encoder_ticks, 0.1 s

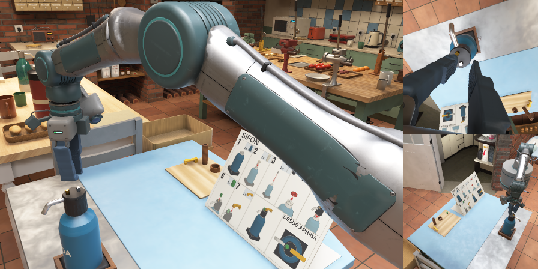R joints 64 59 51 0 71 136, 352 -666 1098, 0 0 -100, -36 -93 0, 26. Torso joints 332. Base. Camera 360 75 1496, -38 -83 -40, -91 41 3
2781,2715,2623,2052,2851,3600,26,332,0,0,2048

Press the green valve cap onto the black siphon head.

2782,2713,2627,2053,2849,3598,26,332,-13,-1,2051
